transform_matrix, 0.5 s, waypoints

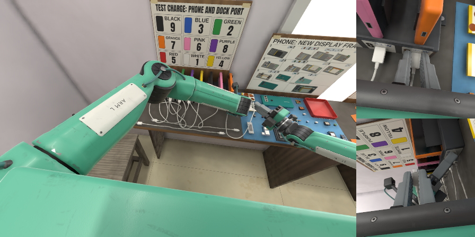R 627 -300 115, 72 70 -1, 0 -1 -100, 11. L 692 -197 32, 68 -1 -73, -1 -100 0, 15. Base. Camera 128 6 631, 59 8 -81, 14 -99 0
right matrix: 0.698 -0.001 0.716 0.627 -0.716 -0.008 0.698 -0.300 0.005 -1.000 -0.006 0.115; gripper: 0.011
left matrix: 0.735 -0.011 0.678 0.692 -0.007 -1.000 -0.008 -0.197 0.679 0.002 -0.735 0.032; gripper: 0.015
base: 0.000 0.000 0.000

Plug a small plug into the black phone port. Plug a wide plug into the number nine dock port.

right matrix: 0.698 -0.001 0.716 0.628 -0.716 -0.008 0.698 -0.300 0.005 -1.000 -0.006 0.115; gripper: 0.000
left matrix: 0.736 -0.010 0.677 0.692 -0.007 -1.000 -0.007 -0.197 0.677 0.000 -0.736 0.031; gripper: 0.025
